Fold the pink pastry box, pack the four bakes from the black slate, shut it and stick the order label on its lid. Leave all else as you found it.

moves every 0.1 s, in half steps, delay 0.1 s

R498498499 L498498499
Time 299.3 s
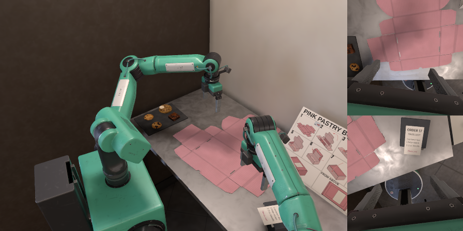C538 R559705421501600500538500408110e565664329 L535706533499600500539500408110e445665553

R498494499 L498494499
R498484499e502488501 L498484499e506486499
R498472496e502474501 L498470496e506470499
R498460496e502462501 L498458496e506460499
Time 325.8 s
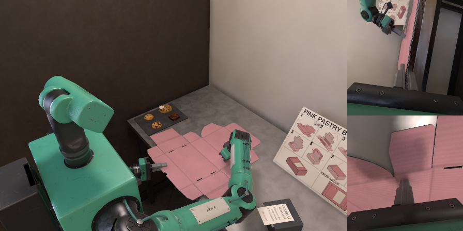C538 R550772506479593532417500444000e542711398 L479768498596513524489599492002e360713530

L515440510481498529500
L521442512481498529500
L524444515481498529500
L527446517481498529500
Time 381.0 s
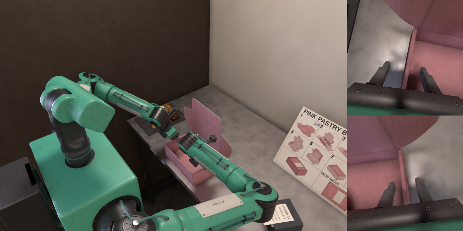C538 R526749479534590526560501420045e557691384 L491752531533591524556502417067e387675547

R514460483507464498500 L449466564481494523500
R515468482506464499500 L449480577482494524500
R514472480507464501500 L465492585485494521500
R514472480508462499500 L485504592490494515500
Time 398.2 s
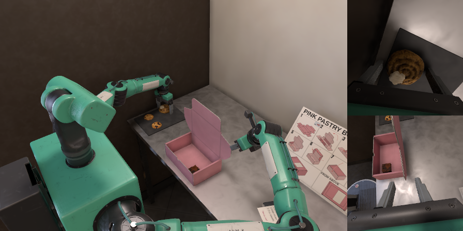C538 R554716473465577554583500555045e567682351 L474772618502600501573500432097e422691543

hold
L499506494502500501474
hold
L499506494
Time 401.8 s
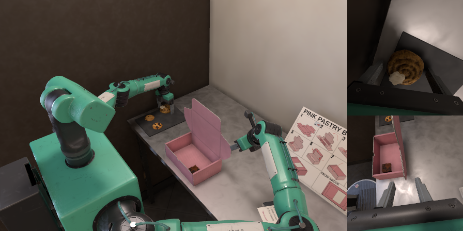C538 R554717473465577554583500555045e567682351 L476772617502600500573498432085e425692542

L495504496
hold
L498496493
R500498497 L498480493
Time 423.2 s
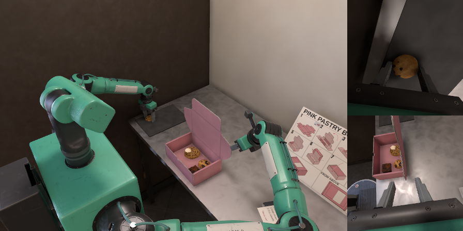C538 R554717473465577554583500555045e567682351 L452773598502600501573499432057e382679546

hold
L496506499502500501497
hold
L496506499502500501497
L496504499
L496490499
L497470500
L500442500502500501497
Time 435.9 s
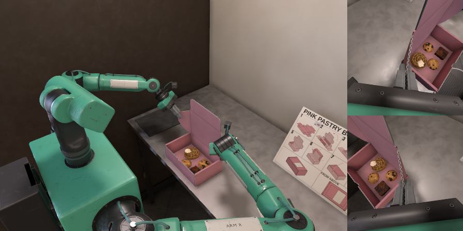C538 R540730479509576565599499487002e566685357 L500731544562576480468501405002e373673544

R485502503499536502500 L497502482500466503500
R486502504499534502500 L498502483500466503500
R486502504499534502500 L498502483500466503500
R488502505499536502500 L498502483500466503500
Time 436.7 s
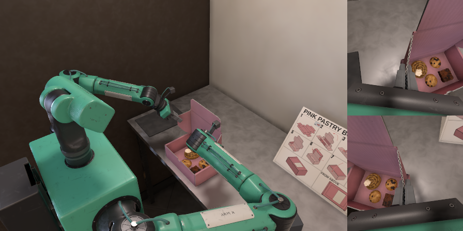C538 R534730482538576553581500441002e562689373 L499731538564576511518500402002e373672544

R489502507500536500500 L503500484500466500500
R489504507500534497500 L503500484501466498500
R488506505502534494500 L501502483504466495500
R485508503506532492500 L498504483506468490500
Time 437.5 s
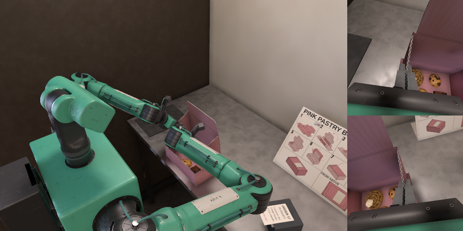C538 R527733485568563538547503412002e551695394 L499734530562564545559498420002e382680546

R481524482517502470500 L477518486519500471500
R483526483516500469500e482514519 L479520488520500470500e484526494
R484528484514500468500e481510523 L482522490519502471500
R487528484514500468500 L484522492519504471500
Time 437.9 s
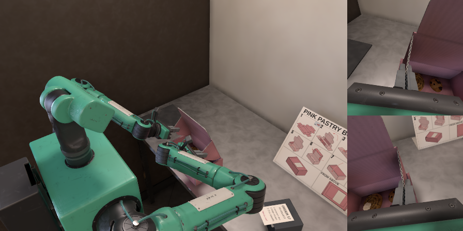C538 R523738482579542545548505412002e548698398 L494739528574541553559497419002e378687544

R490530484514498468500 L484524492520506473500
R492528485513498469500 L484522492519504474500
R496518489507500480500 L491512492510502485500
R501508493 L497502495
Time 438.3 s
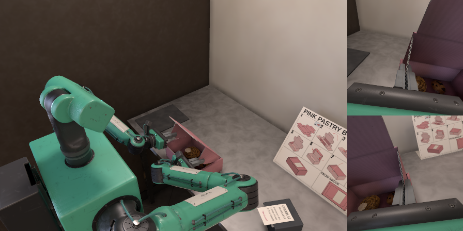C538 R520743480583520551551504414002e545701400 L491744527582519554556498417002e377692543

hold
hold
L497498497498502499540
L497498497498502499540
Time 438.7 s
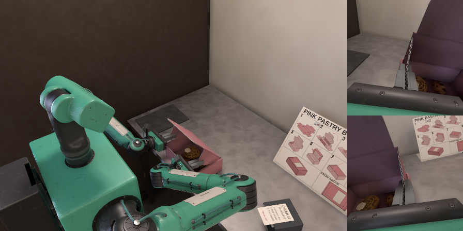C538 R520744479584517552552504415002e544701401 L491745526582517554555499417002e377693543

L498498499497500500540
L500496497497500500540
L500496497497500500540
L498496496497500500540
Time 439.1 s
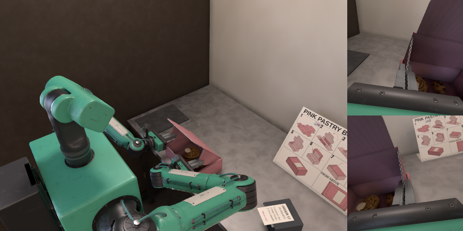C538 R520744480584518552552504415002e544701401 L491745526582517554555499417002e377693543

L497498497498500499540
L498500499500500500540
L500500497499500502524
hold
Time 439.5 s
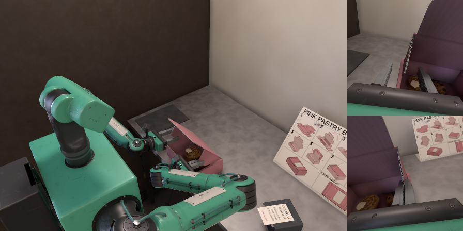C538 R520744479584517551551503414002e544702401 L491745526582517554555498417070e376693543

L497498497
L484494492499500504500
L466492485495502509500
L444484492489504517500
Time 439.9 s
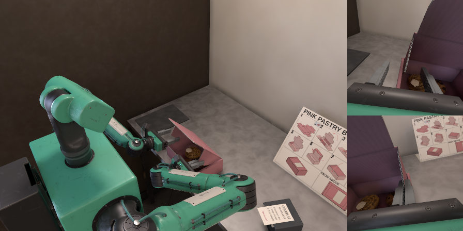C538 R520744479585517551551503414002e544702401 L488744525582520554555498417070e373691542

L430478509487506525500
L436472533486510530500
L450468550487514531500
L466462544494516532500
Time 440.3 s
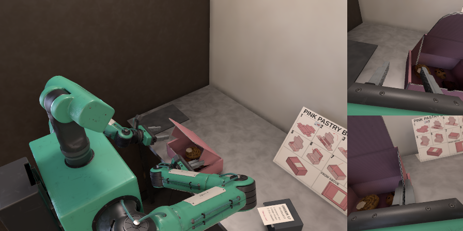C538 R520744479585517550551502414002e544702401 L476741529579538548552499414070e356680538

L480458530499516533500
L492456516504518532500
L496454507507518532500
L502454501510518532500
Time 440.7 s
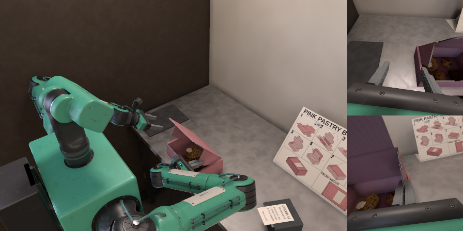C538 R520744479585517550551502414002e544702401 L471730537573558536538510408070e343671531

L503456497511520530500
L503456497511520530500
L504456495510518532500
L508456494510520532500
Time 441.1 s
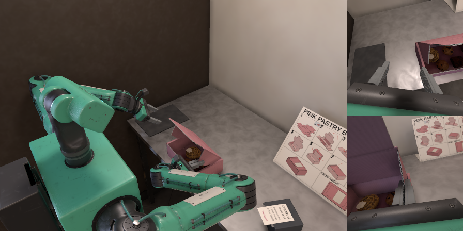C538 R520744479585517550551502414002e544702401 L472720537563571532520525405070e346671533

L511458493510522529500
L515462489508522528500
L521466481509524526500
L531474476506526524500e570496532
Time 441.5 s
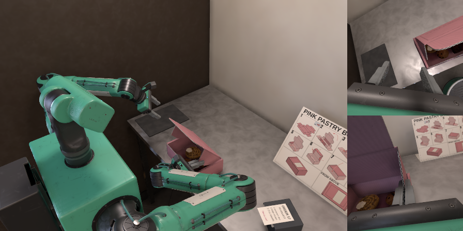C538 R520744479585517550551502414002e544702401 L475712535551582528498533406070e357672539

L538480470504528524500e577492533
L542484465502528523500e582494530
Re499504502 L545488462500528521500e586494525
L546490460500530521500
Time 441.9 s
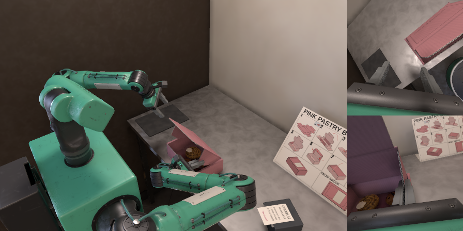C538 R520744479585517550551502414002e544702401 L483708528541589520472533410070e375670545

L547488459502530520500
L547488459500530518500
L546488460499530520500
L545488462500530521500
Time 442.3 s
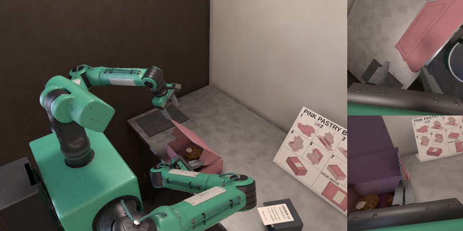C538 R520744479585517550551502414002e544702401 L494706520530595512447527420070e394668548

L546488460502530520500
L546488460502530520500
L543490461499530520500e587482489
L541500461499530520500
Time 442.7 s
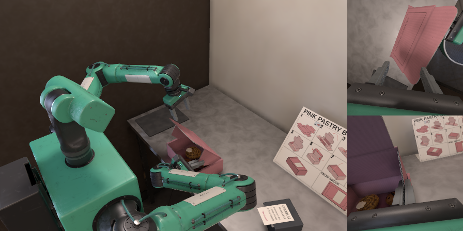C538 R520744479585517550551502414002e544702401 L504703512517598507426517435070e414665547

L535518464500526518500
L512542471501516511500
L487560478
L471556481
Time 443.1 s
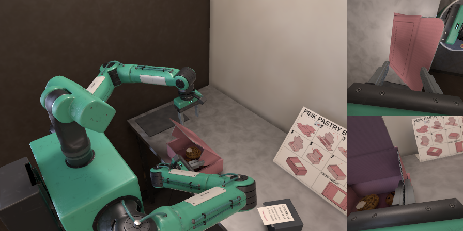C538 R521744479585517550551502414002e544702401 L509710505507600505415508447070e422668545

L471544481
L476544482
L480548483
L485550487
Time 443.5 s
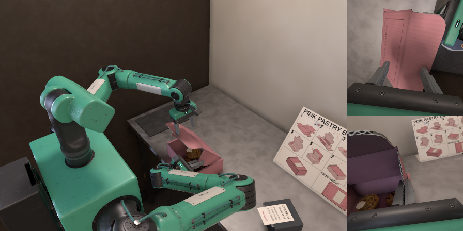C538 R520745479585516551551503414002e544702401 L504721502507600505416509447069e419672546

L489550491e494520501
L498546499499500502500e500514500
Re500496503 L507542504
L507526504499500502500
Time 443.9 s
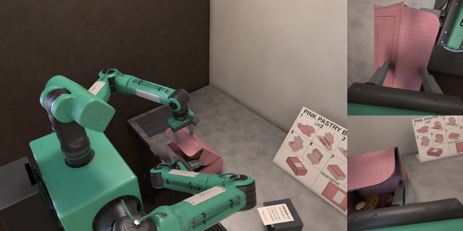C538 R520745479584517551551503414002e544702401 L503730501507600504415508447070e419675546

hold
hold
hold
hold
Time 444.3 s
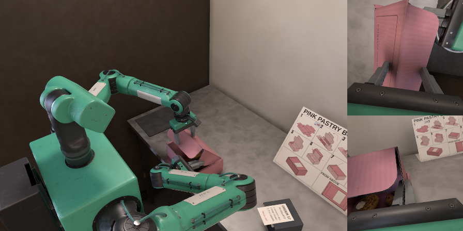C538 R520745479585517551551503414002e544701401 L504732502507600504415508447071e419676546

R500496497500502500540 L497508497500500503500
R500496497500502500540
R500496497499500502540
R498500499499500502540
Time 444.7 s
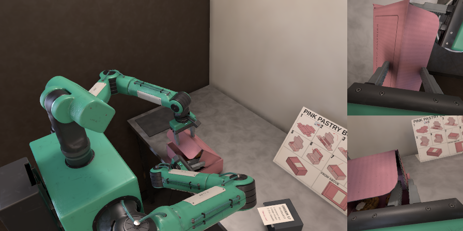C538 R520744479585517550550503414025e544701401 L504733502506600504415507447070e419676546

R500500497500500500540
R500500497498500499540
R500498497500500500540
R500498497500500500532
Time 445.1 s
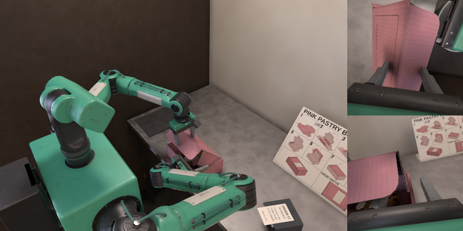C538 R520744479585517550551502414083e544701401 L503733502506600504415507447070e419676546

hold
hold
R494498492499500502500
R480496480498500506500
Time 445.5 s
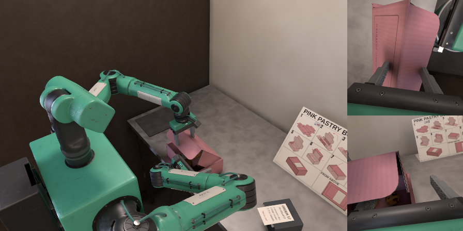C538 R520744479585517550551502414110e544701401 L503733502506600503415507447070e419676546

R472492461493500512500e510498488
R476486435488496521500
R494484420483492527500
R525488417480488527500e565472406
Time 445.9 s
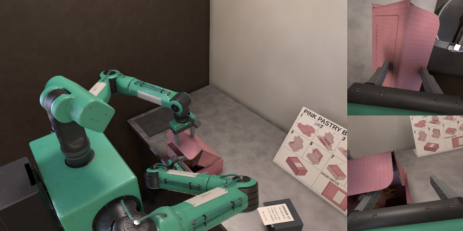C538 R515742469580531550553502415110e550701393 L503733502506600503415507447070e419676546

R546488432481482526500e570450392
R554488457482476521500e561440389
R552490481483472517500e548438399
R550492500483470514500e536436413
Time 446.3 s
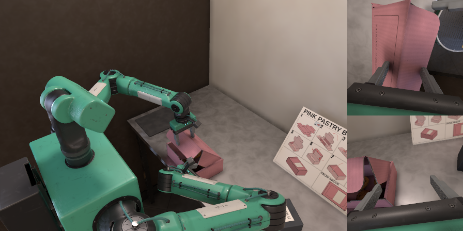C538 R525740457565552556565500424110e563688370 L504733502506600504415507447070e419676546

R551492511483470511500
R551492514483468511500
R550492515484468513500
R550492515485468511500e509440452
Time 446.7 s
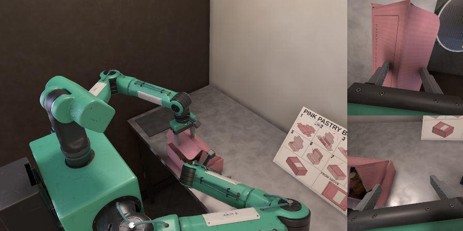C538 R536739459545565561581498442110e567676355 L504733502506600503415507447070e419676546

R547492519485466511500 L500500500
R545492522487466510500
R541496529488466508500
R535500540489464507500
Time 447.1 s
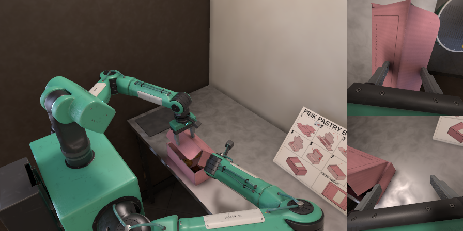C538 R547738464525575562593499464110e568664350 L504733502506600504415507447070e419676546

R527502549491464505500
R519508558493464502500e488462561
R516512565496462499500e486476569
R514512567498462499500
